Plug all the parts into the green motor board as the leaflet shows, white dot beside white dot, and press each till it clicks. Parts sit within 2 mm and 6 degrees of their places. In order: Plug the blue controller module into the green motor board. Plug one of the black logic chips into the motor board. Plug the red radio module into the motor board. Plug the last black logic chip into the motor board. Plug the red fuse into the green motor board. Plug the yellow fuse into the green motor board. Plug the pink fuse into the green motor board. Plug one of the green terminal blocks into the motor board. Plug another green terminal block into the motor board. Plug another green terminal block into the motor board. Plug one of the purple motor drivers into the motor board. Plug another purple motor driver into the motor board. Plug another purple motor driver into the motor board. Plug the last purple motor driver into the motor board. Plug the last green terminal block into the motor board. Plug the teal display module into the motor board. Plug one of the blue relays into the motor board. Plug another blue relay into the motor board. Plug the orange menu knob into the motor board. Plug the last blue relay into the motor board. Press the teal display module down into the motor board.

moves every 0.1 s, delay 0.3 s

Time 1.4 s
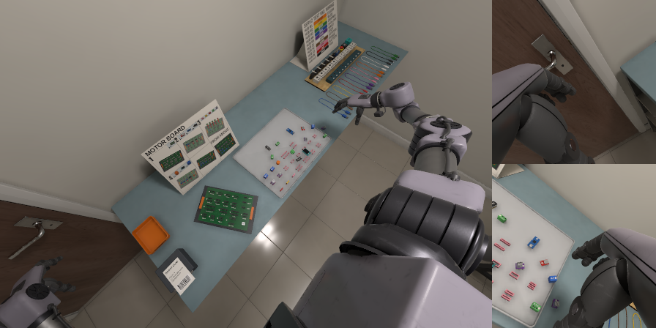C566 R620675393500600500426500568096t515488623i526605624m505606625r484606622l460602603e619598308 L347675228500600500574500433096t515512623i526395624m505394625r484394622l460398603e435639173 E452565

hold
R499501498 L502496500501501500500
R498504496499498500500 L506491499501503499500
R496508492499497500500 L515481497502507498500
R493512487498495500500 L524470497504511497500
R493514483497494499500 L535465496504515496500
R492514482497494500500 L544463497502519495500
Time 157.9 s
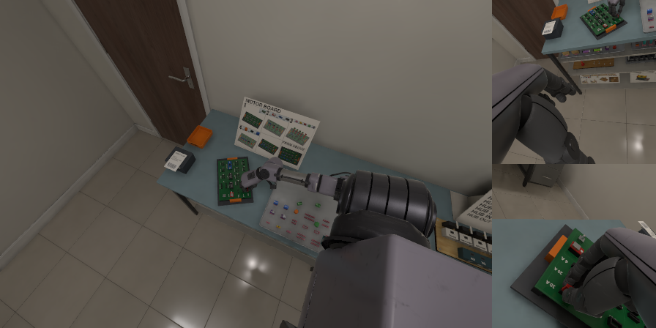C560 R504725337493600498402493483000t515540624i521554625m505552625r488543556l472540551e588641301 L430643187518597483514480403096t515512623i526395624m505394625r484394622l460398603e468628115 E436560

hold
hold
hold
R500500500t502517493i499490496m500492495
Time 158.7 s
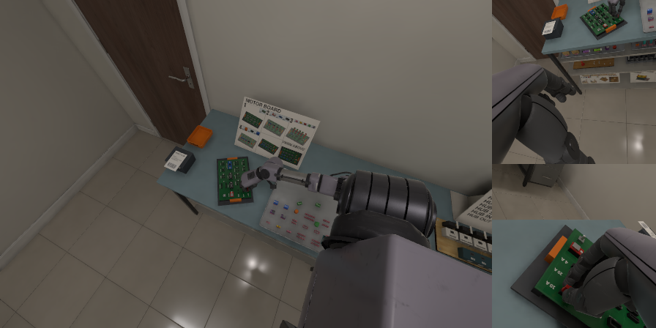C560 R504725336493600498402493483000t515539624i521554626m505553625r488543556l472540551e588641301 L430643187518597483514480403096t515512623i526395624m505394625r484394622l460398603e467628115 E436560

R500496500i500501500m500501500
R500492500t500496500i500505500m500505500
R501489499t500492500i501509500m500510500r500498504l500499504
R506483493501496500500t500488501i501510500m500511500r500499505l501497505
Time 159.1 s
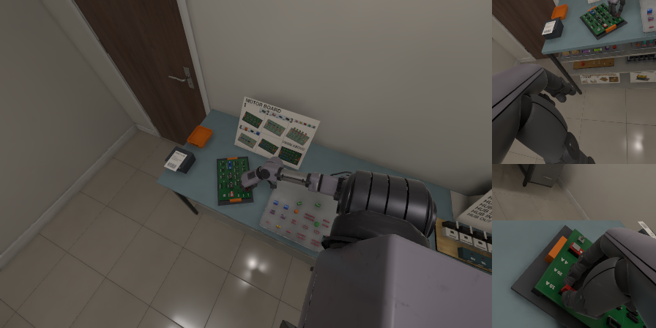C560 R504724336493600498402493483003t515537624i521556626m505555625r488543556l472540551e589641301 L430643187518597483514480403096t515512623i526395624m505394625r484394622l460398603e468628115 E436560

R512480485500490500500t500491500i501508500m500509500r500499505l501498506
R523485472500482500500t500496500r500499506l500499505
R531493461500475500500t500499500
R537498453500471500500r500499504l500500502
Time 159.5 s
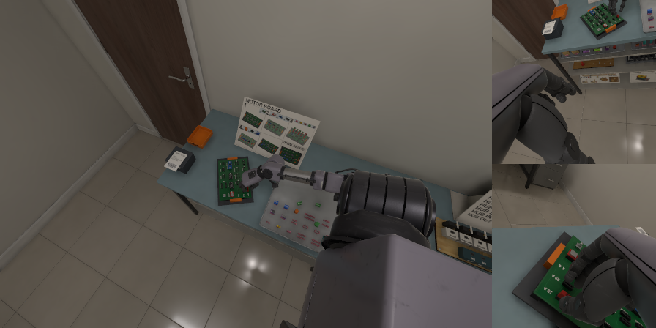C560 R506718334494600499402493479023t515528624i522565626m505565625r488541560l473538555e593638303 L430643187518597483514480403096t515512623i526395624m505394625r484394622l460398603e468628115 E436560

R538500452499469500500
R539500453499468500500
R539501453499469500500
R538501452500469500500
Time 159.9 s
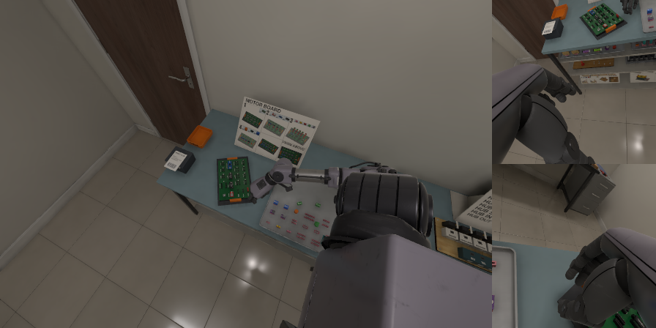C560 R517715320494600498413494451028t515525624i522568626m505568625r489540565l473538559e603629305 L430643187518597483514480403096t515512623i526395624m505394625r484394622l460398603e467628115 E436560

R534503456500472500500
R526509467499479499500
R518514478499486499500
R508518490500493500500
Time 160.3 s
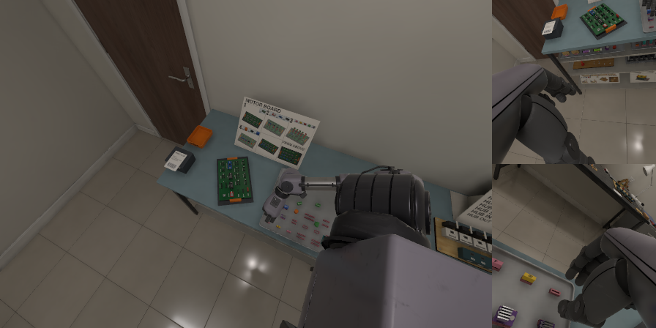C560 R535716298496600496448494415028t515525624i522568626m505568625r489540566l473538559e610626300 L430643187518597483514480403096t515512623i526395624m505394625r484394622l460398603e467628115 E436560

R502519497500497500500
R500513500
hold
hold
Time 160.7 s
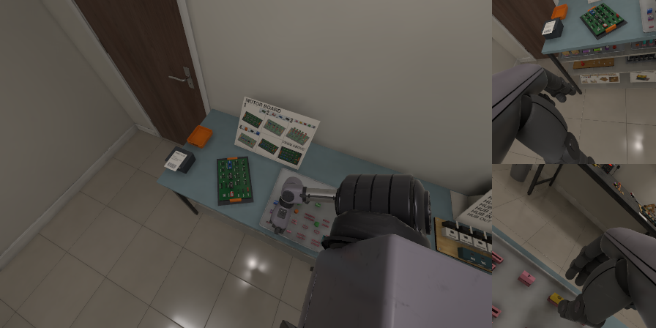C560 R542722290497600495464494407028t515525624i522568626m505568625r489540566l473538559e611630289 L430643187518597483514480403096t515512623i526395624m505394625r484394622l460398603e468628115 E436560

hold
hold
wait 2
R500500501
hold
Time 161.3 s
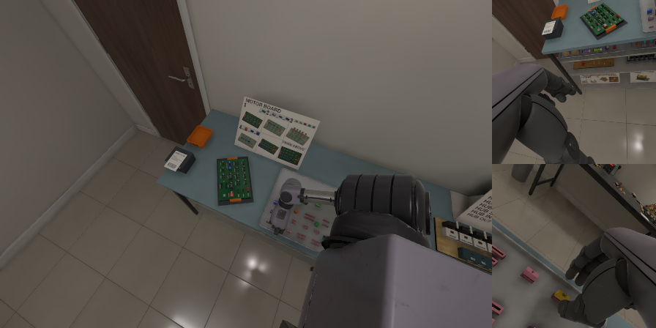C560 R542724290497600495465494407028t515525624i522568626m505568625r489540566l473538559e609633287 L430643187518597483514480403096t515512623i526395624m505394625r484394622l460398603e468628115 E436560

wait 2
R500503500t500504500i500495500m500496500
R500506500t500505500m500495500
R500509500t500505500m500495500
R500510500500501499500t500504499i500497499m500498499
R500508500t501509497i500494498m500496498r500500498l500500498
